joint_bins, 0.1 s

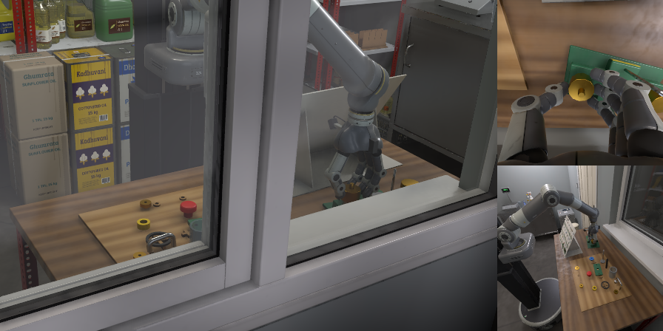R joints 7 56 25 76 -42 63 -83, 717 92 899, 0 0 -100, 3 100 0, 42, tips 0 -32 176, 30 26 177, 0 34 178, -30 26 177. Torso joints 803. Base. Camera 1800 -945 1641, -75 51 -43, 54 84 6

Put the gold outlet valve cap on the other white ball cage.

123 127 120 128 136 127 165 46 128 128 128 128 128 128 128 128 128 128 128 128 128 128 128 128
